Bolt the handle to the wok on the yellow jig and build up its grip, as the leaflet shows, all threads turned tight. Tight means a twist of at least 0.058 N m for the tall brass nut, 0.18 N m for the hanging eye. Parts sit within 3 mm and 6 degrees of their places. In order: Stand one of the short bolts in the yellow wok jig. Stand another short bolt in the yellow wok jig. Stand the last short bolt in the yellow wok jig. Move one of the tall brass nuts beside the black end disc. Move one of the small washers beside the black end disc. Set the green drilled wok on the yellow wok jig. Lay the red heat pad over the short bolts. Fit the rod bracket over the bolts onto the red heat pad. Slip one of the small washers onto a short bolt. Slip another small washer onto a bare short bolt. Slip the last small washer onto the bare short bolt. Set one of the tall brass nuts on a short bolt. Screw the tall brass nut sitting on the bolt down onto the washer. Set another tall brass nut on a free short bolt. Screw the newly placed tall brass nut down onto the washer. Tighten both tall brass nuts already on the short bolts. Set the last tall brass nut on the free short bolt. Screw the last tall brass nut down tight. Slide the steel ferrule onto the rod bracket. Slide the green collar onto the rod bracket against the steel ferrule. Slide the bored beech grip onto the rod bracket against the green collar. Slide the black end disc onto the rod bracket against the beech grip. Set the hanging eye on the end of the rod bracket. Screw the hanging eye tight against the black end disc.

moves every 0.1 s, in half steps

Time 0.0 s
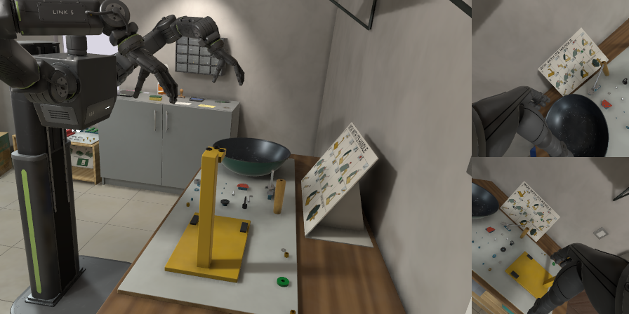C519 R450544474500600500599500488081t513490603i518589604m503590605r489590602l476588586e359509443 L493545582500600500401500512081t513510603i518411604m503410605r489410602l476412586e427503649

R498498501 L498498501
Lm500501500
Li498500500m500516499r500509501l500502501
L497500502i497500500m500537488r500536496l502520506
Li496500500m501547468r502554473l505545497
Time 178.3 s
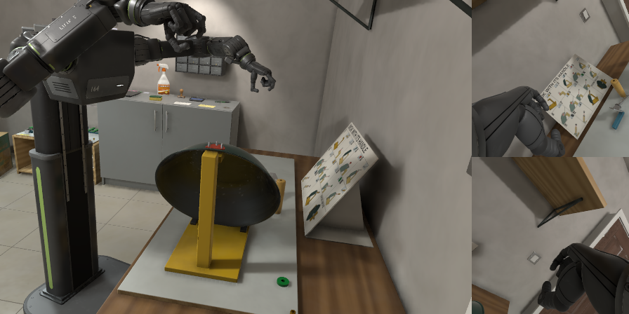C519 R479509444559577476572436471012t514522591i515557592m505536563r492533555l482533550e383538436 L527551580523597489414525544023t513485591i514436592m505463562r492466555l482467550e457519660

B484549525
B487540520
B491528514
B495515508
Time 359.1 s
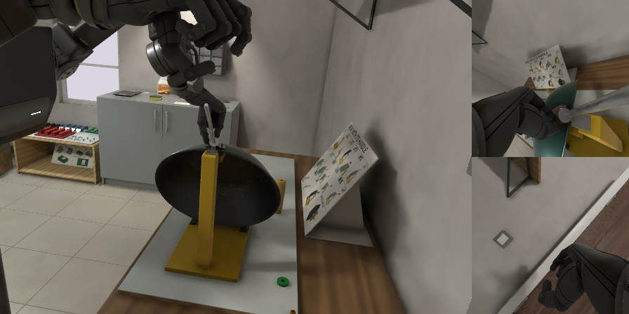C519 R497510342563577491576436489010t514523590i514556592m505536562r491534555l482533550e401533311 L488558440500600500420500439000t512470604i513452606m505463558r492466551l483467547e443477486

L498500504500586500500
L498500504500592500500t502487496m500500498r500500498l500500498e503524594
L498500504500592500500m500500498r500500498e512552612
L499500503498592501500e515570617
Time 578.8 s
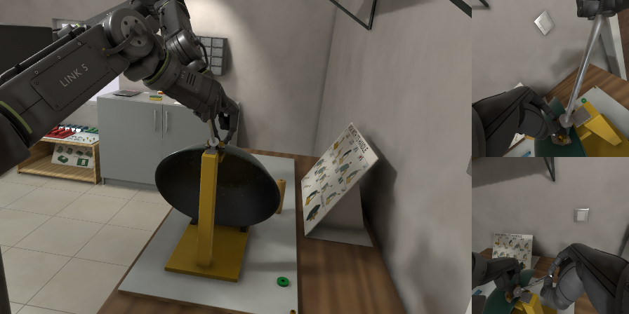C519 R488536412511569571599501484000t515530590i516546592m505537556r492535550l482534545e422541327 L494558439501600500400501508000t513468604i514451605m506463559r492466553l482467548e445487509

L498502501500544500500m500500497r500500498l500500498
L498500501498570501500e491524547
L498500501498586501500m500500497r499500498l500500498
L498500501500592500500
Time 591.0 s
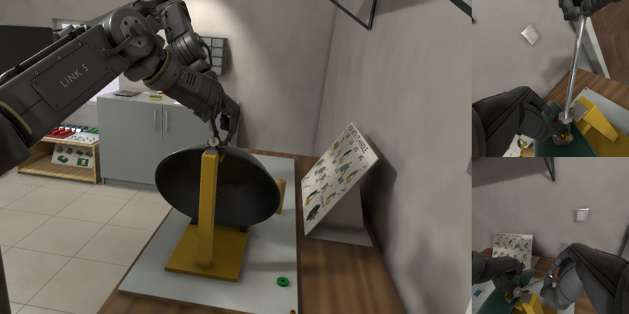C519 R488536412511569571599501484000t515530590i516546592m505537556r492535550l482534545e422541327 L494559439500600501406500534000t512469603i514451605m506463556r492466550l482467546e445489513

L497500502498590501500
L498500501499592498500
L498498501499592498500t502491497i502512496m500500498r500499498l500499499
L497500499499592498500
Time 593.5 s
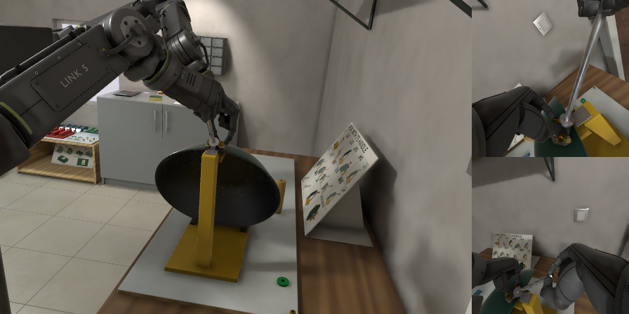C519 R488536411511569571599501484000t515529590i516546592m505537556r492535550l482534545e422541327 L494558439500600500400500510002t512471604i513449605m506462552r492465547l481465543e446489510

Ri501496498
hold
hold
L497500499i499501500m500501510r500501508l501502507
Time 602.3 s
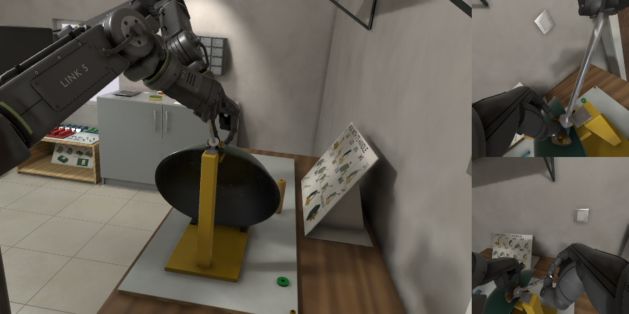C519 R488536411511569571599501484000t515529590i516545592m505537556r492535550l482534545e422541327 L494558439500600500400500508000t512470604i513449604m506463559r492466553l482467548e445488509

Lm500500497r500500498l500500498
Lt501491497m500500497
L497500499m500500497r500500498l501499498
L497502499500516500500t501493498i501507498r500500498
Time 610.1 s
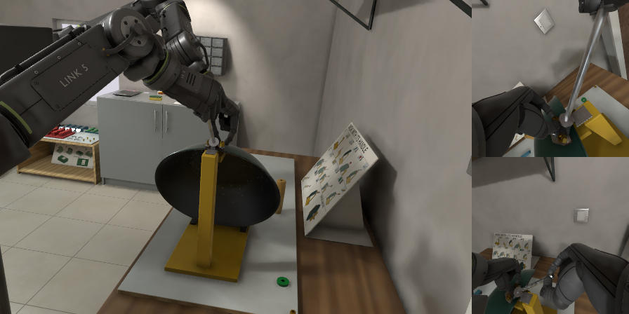C519 R488536412511569571599501484000t515530590i516546592m505537556r492535550l482534545e422541327 L494559440500600501400500507000t513467604i514449605m505463559r492466552l482467547e446489509

L497500499498546501500m500500497r500500498l501499498
L497500499500572500500
L498498501499586498500i502510497m500500498r500500498l500500498e489530553
L498498501499590498500
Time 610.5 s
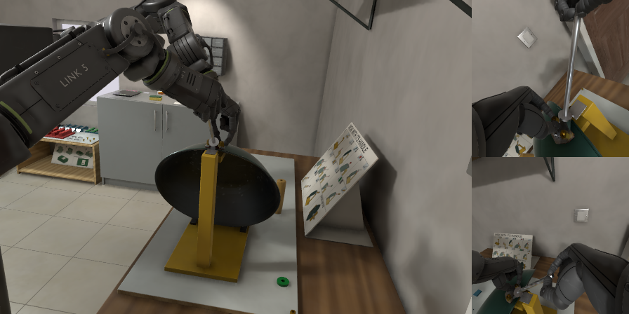C519 R488536412511569571599501484000t515530590i516546592m505537556r492535550l482534545e422541327 L494559440500600501408499540000t512467604i513449605m505463556r492466550l483466545e445493516

L497498499499592498500m500500498r500500498l500500498
L497498499499592498500
L497500499499592498500
L497498499499578498500t503490497m500499499r500499499l500499499
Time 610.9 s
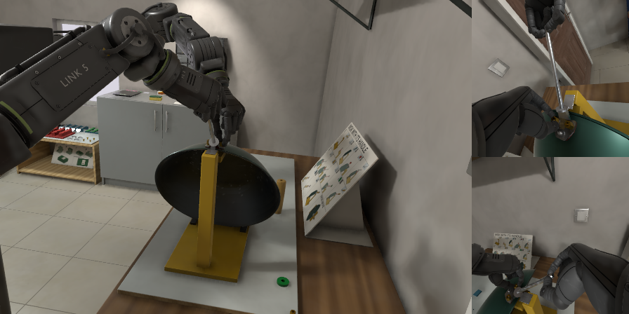C519 R488536412511569571599501484000t515530590i516546592m505537556r492535550l482534545e422541327 L494559440500600501441500581000t511467604i514449605m505463554r492466548l482466543e445500523

hold
L496498498500522500500
hold
L494498499500502500500t503489496m500500499r499499499
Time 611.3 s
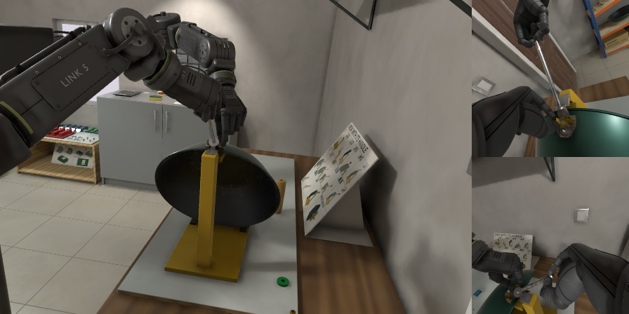C519 R488536412511569571599501484000t515530590i516546592m505537556r492535550l482534545e422541327 L495559440500600500459500591000t512467604i514450605m505462553r492466548l482465543e446505523

hold
hold
Lt502492497i501507498r500499500
L494498499500496500500t501497499i500503499r501500500
Lt500501500i500499500
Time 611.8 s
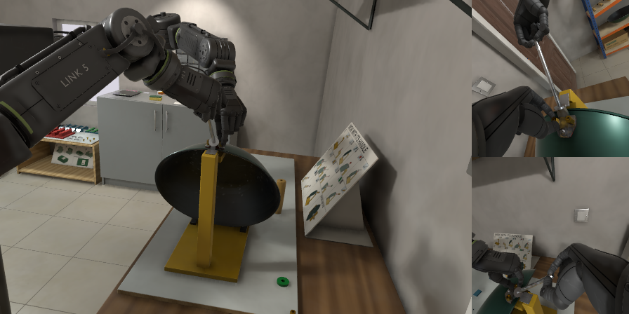C519 R488536412511569571599501484000t515530590i516546592m505537556r492535550l482534545e422541327 L494559440500600499460501591000t512468604i513449605m505462552r492464547l482465543e446505524

L497496499502488499500t500501500i500499500r500501500
L497496499502456499500t500501500i500499500e492458488
L497498499503420501500
L496498501500396500500
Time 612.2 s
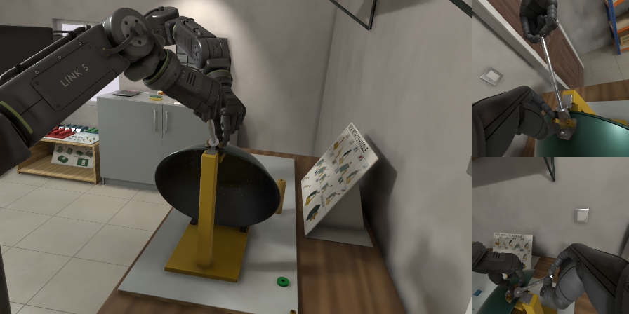C519 R488536412511569571599501484000t515530590i516546592m505537556r492535550l482534545e422541327 L494558439500600500441499581002t511469604i513447605m505462552r492465547l482465543e445500522

L496498501500386500500e495430446
L498498501499382498500
L500496500499386498500
L500496500499418496500
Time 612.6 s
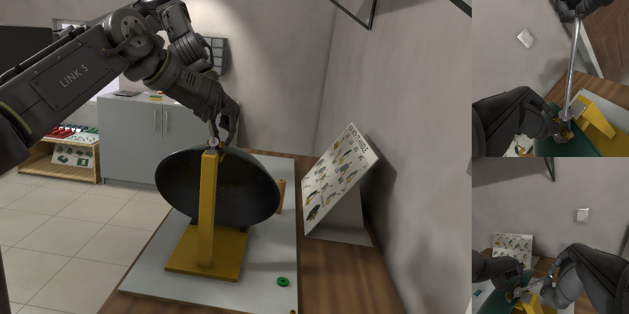C519 R488536411511569571599501484000t515530590i516546592m505537556r492535550l482534545e422541327 L494558440499600500404499527002t511469604i513447605m505462552r492465547l482465543e445489513

L498498501501454497500
L498498501i500501500
L497498502500496500500i500502500
Li500503500
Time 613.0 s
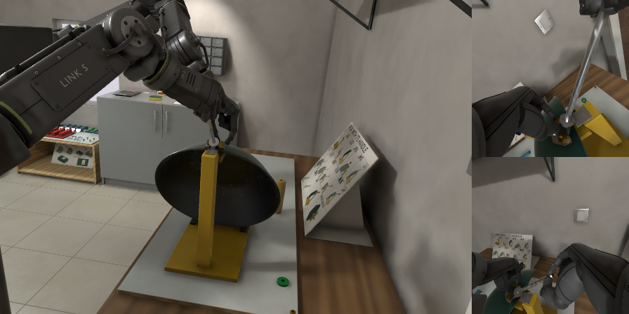C519 R488536411511569571599501484000t515530591i516546592m505537556r492535550l482534545e422541327 L494558440500600500400500507002t511470604i513448605m505462552r492465547l482465543e445488509

hold
hold
Li501503499
L497500499t501496500i500501500m500501510r500501508l500502508
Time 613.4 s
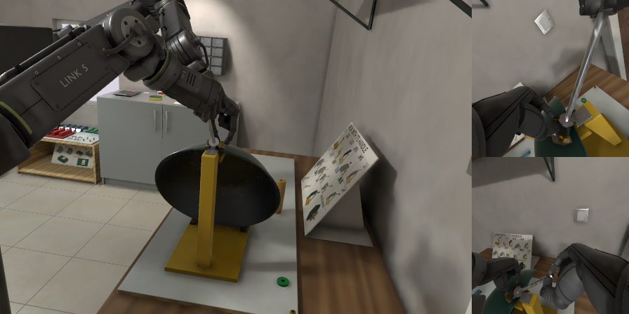C519 R488536411511569571599501484000t515530591i516546592m505537556r492535550l482534545e422541327 L494558440500600500400500508001t511470604i513449605m505462552r492465547l482465543e445488509

Li499500500
Lt501500500i499501500l500501506
L498500501t502497498i501506498
Lt502492497i502511496m500500498r500499498l500500498
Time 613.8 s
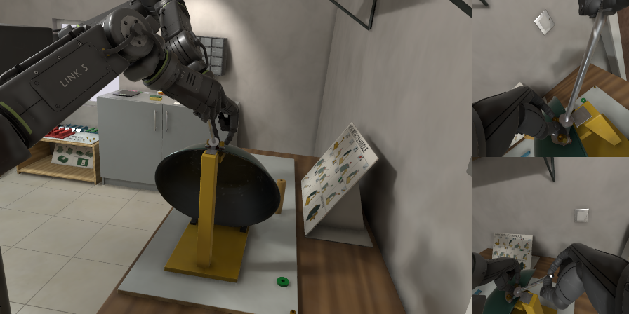C519 R488536411511569571599501484000t515530591i516546592m505537556r492535550l482534545e422541327 L494558440500600500400500508000t512469604i513449605m505463562r492466555l482467550e446488509

Lt501489496i502513496r500500497l501500498
Li502511496m500500497
L496500501m500500497r500500498l501499498
Rt499504498i500497499 L497502499500516500500r500500498e498502508
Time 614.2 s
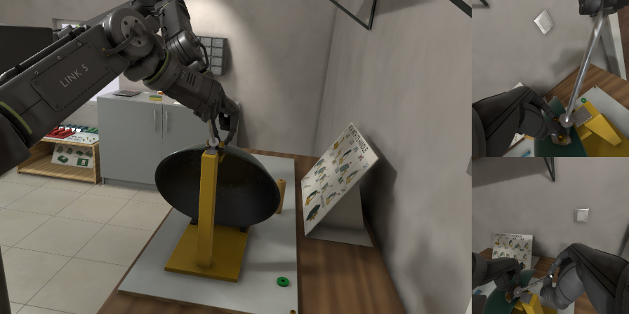C519 R488536411511569571599501484000t515530590i516546592m505537556r492535550l482534545e422541327 L494558440500600500400500508000t512468604i514450605m505463558r492466552l483467547e446488509

L497502499500544500500m500500497r500500498l500500498
L498500501500572500500r500500498l500500498
L497500502500586500500e491530554
L498500501500590500500m500500498r500500498l500500498
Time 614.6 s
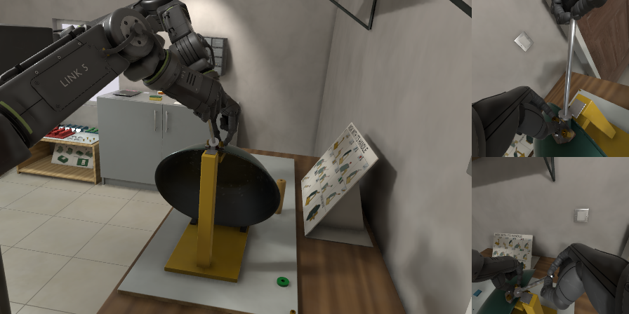C519 R488536412511569571599501484000t515530590i515546592m505537556r492535550l482534545e422541327 L494559440500600501411499546000t511467604i514450605m505463556r492466550l482467545e444491515

L497500499499592498500
L497500499499592498500
L497500499497592499500t502491497m500499498r499499499l500499499
L497498499497576499500
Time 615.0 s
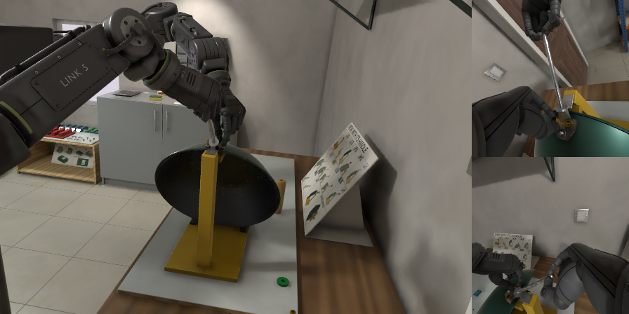C519 R488536412511570571599501484000t515530590i515546592m505537556r492535550l482534545e422541327 L494559439500600500447500585000t511467604i514450605m505463554r492466548l482466544e445499522

L497500499498548501500
hold
L494500499500508500500r500499499l500499499
hold
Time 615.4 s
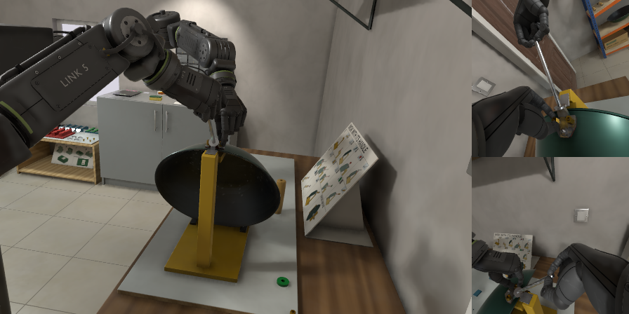C519 R488536412511569571599501484000t514530590i515546592m505537556r492535550l482534545e422541327 L494559440500600500460500592000t511468604i514450605m505462553r491465547l482465543e446504523

hold
hold
L497498499500498500500t502493498i501508498r500499500
L497498499500496500500t500498499i500503499r500499500
L497498499500494500500t500501500i500499500r500501500
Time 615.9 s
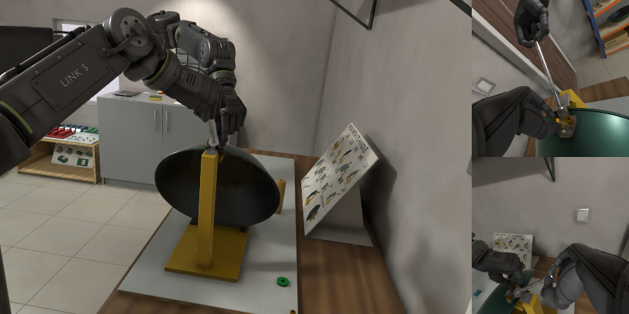C519 R488536412511569571599501484000t514530590i515546592m505537556r492535550l482534545e422541327 L495558440500600499459501591000t511468604i514450605m505462553r492464547l482465542e446504523

L496496498500488500500t500501500i500499500r500501500e501484490
L497496499501456502500
L497498499503422501500e489440476
L496498501502396499500e492442467
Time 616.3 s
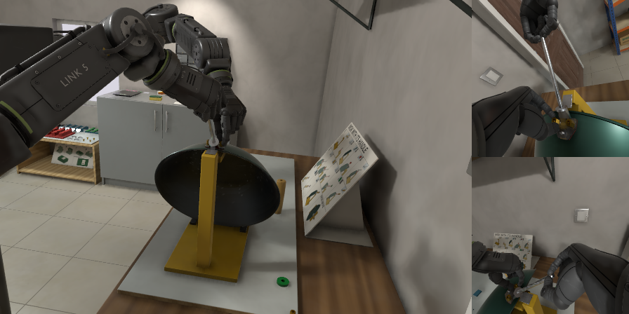C519 R488536412511570571599501484000t514530590i515546592m505537556r492535550l482534545e422541327 L494558440499600500441499581002t511470604i514448605m505462553r492465547l482465542e445498522

L497498499499384498500
L498496501499380498500
L500496500499386498500e513458426
L500496500499418498500i500502499
